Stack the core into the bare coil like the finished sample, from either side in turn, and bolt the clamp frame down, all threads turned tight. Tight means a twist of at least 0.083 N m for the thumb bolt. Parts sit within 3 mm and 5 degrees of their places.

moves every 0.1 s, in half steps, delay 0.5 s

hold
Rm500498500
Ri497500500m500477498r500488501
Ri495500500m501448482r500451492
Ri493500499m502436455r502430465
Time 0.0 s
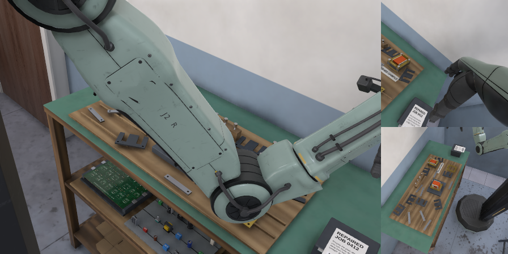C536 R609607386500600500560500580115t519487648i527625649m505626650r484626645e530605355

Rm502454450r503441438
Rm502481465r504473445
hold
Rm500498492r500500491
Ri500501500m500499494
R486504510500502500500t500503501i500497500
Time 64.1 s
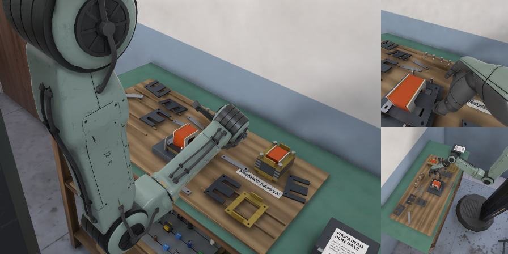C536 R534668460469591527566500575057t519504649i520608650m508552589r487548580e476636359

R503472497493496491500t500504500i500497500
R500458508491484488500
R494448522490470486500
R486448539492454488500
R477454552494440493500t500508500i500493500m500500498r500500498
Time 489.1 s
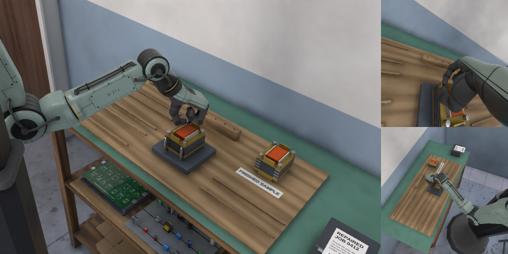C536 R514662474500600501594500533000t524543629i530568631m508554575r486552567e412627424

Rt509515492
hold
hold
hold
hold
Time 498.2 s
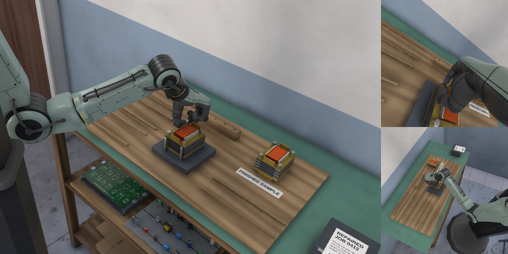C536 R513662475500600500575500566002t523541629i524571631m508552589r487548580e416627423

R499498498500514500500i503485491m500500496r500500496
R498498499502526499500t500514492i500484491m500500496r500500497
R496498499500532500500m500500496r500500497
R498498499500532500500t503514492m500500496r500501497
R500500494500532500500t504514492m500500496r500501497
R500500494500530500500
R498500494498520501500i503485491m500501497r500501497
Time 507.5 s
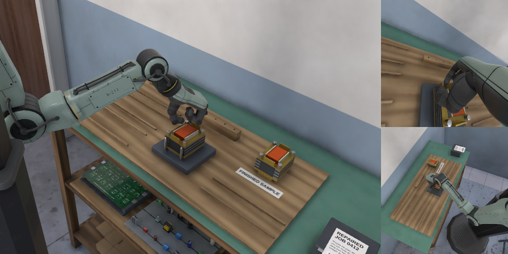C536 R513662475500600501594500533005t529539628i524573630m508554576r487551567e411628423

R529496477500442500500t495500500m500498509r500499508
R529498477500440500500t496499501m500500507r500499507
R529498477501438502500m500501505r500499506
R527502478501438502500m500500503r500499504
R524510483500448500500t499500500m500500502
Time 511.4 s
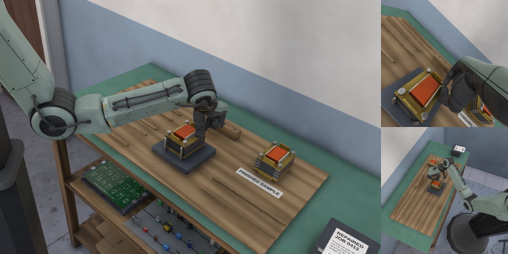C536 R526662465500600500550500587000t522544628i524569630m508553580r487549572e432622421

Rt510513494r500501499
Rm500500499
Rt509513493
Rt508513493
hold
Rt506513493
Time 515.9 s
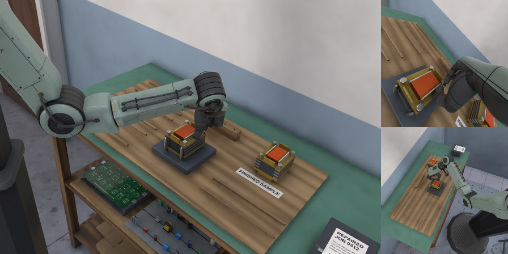C536 R526662465500600500531500595005t533538628i524573630m508553579r487550570e438619421

Rt501514493i502486493
Rm500500496r500500496
R499500498500510500500t501514494i502488494m500500496r500500497
R499500498500520500500i503487494m500500496r500500497
R499500498500524500500m500500496r500501497
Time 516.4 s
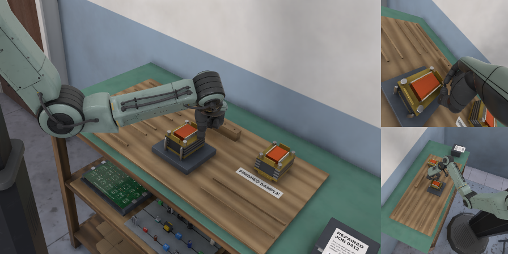C536 R526662465500600500531500595002t523542628i525572630m508553589r487548579e437619421

R499502498500526500500t502515493i502486493m500500496r500501497
R498502499500526500500
R499502498500524500500m500500497r500501497
R501502498500516500500
Rm500501498r500501498
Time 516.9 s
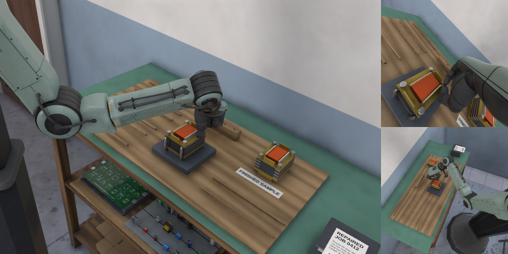C536 R526662465500600501538500593000t522544628i525569630m508553582r487548573e435620421

R502502499
Rr500502499
Rt510513493
hold
Ri503486492
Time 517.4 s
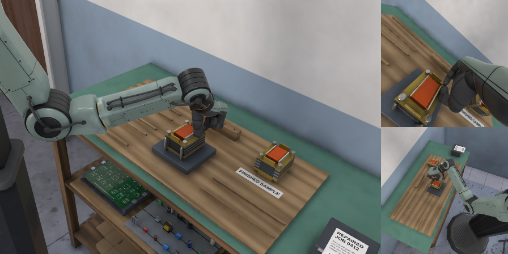C536 R525662465500600501557499582000t522544628i524569630m508553577r487550569e430623421

Rt508514492
R496502501
Rt506514492
Rt506514492
hold
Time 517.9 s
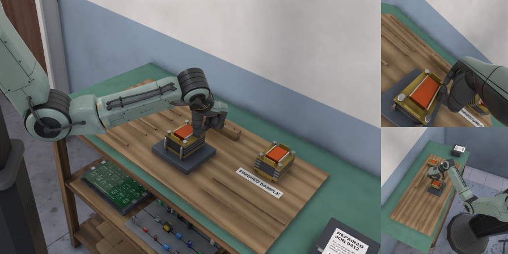C536 R526662464500600501557499582000t527544628i524569630m508554576r487552567e430623421

hold
hold
Rt504508496i501492496
Rt500501500i500499500
Rt500499500i500501500
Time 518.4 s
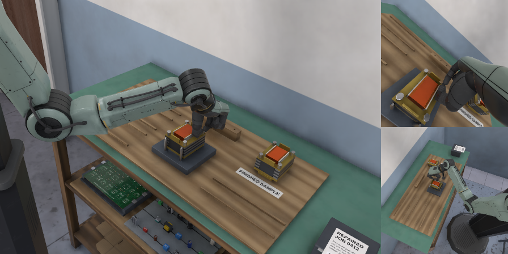C536 R526662464500600501557499582000t531543628i525569630m508554576r487552567e430622421

hold
Rt501498500i500501500
Ri500501500
Rt502496501i500503500
hold
Rt503496501
Rt504496501
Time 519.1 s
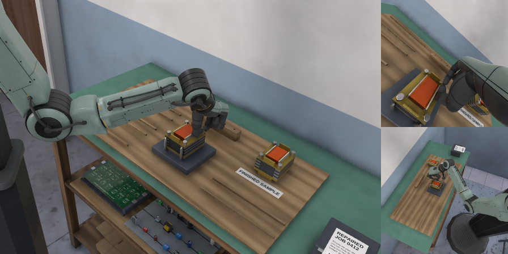C536 R526662464500600501557499582000t529543628i525570630m508554576r487552567e430622421

R495502504500492500500
R493500504500476500500
R491500505500466500500
R493502506500462500500t504498501
R495502504500468500500
R496502501500484500500t504500500
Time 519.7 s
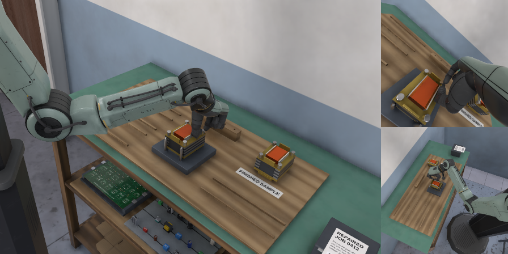C536 R526662464500600501557499582005t530539627i525573630m508554576r487552567e430622421

Rt503501500
Rt502502500
Rt502503500
R499500502
R501500502
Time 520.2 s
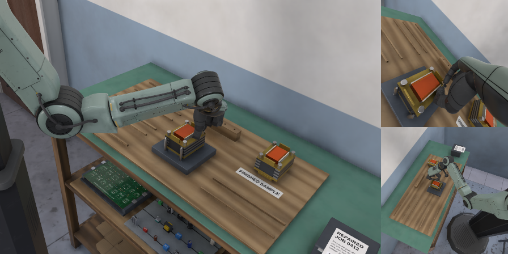C536 R525662465500600501531499595008t532536629i525573630m508554576r487552567e436620421

R501500502t501503499
hold
Rt500503498
Rt500503498
Rt500503498
Rt491502500i499497500m500499514r500496513
Rt491504501i499495500
Rr500498510
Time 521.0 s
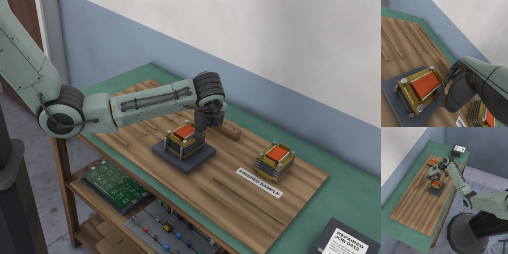C536 R526663465500600501531499595006t532539628i525573630m508554576r487552567e437619421

Rt498503501i500501500
Rt500503498i501496498m500500499r500500499
Rt500509494i502490494m500499496r500500496
Rt501514492i503484491
Rt501513493m500500496r500500496
R502498499500504500500t501514493i503485492m500500496r500500497
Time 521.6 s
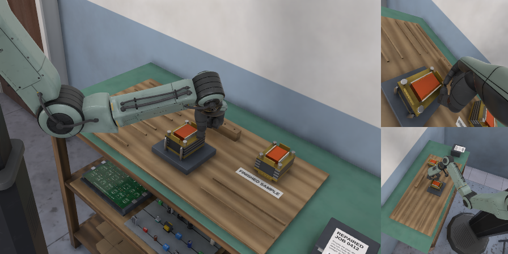C536 R525662465500600501531499595000t523542629i524570631m508553590r487548580e437619421

R501500498500514500500m500500496r500500497
R499500498500524500500m500500496r500500497
R501500498500526500500m500500496r500501497
R501500498500526500500
R501500498500526500500t503514493m500500496r500501497
R501500498500520500500
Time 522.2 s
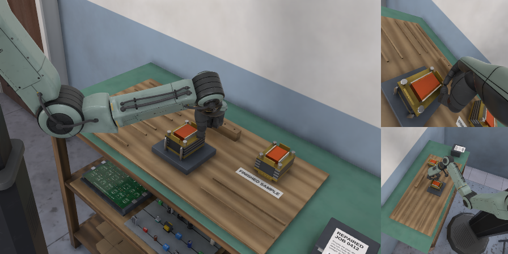C536 R526663465500600501532499595000t523543628i524569630m508552584r487548574e437619421

R501500498500510500500
Rm500502499r500502498
hold
hold
Rt510513493
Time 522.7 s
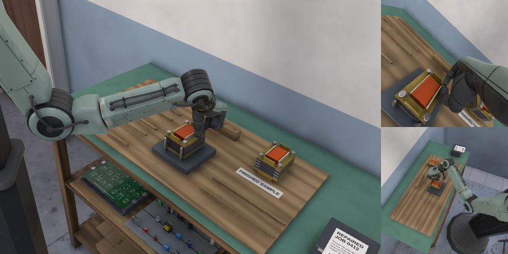C536 R525662465500600501551499586000t522544628i525569630m508552579r487549571e431622421

hold
hold
Rt509513493
hold
Rt507513493
hold
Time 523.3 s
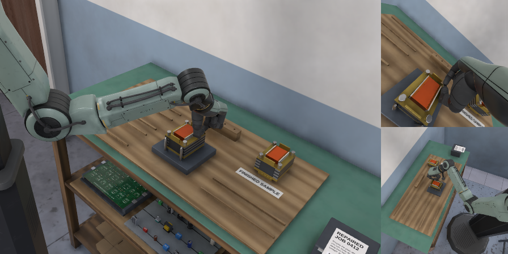C536 R525662465500600501557499582000t522544628i525569630m508554576r487552567e430623421

Rt509513493
Rt509513493
hold
Rt509513493
Rt509514492
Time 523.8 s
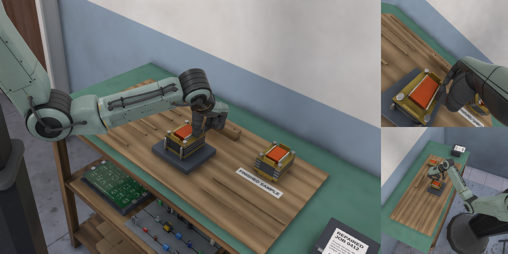C536 R526662464500600501557500582000t530543628i525568630m508554576r487552567e430622421

Rt507510494i502490494
Rt502504498i501496498
Rt499500500i500501500
Rt500499500
Ri500501500
Rt502498500i500501500
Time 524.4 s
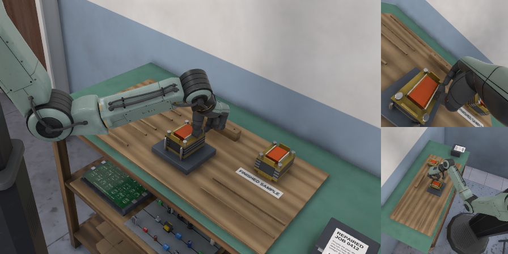C536 R527662464500600501557499582000t532543628i525568630m508554576r487552567e430622421

Rt502496500i500502499
Rt503495500i500503499
hold
Rt504496501i500501500
hold
R494496502
R492490502t504498502
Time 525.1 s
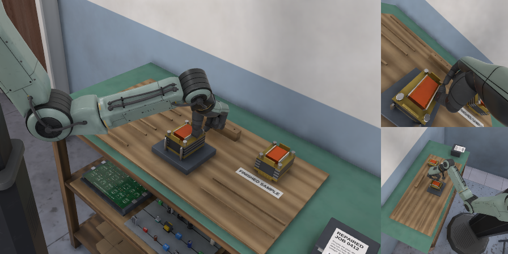C536 R526662464500600501557499582002t530541628i525570630m508554576r487552567e430622421

R488478503500498500500t504499501
R480466501500494500500
R457470495500486500500t497502500i499501501m500499504r500499503
R435484489500476500500t492503500m500499507r500499506
R420494487500470500500t491502500m500500507r500499507
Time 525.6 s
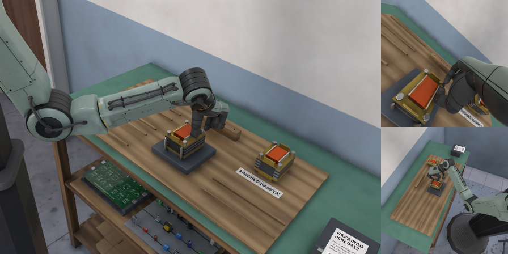C536 R526662464500600501557500582008t531537628i525572630m508554576r487552567e430622421

R413500486499468502500t493501500i500501500m500500507r500499507
R426510489499472502500m500499506r500499506
R446520492501480502500t498500500r500498505
R472528495501488502500t499500500m500500502
R491528498t499500500m500500502
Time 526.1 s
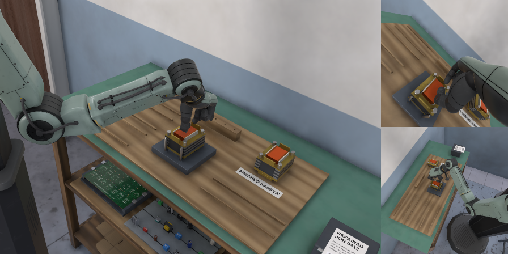C536 R515655463501600501545499589006t528538629i524573631m508553581r487550572e426624420

R498522501
R500514500
R500508500
hold
hold
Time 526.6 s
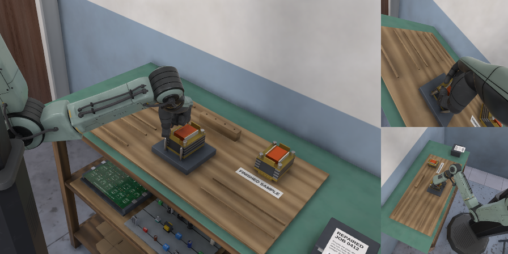C536 R500660461501600501527499596006t523539629i524574631m508552588r487548580e415627418

hold
R502498499
R504498499
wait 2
Rt499500500
hold
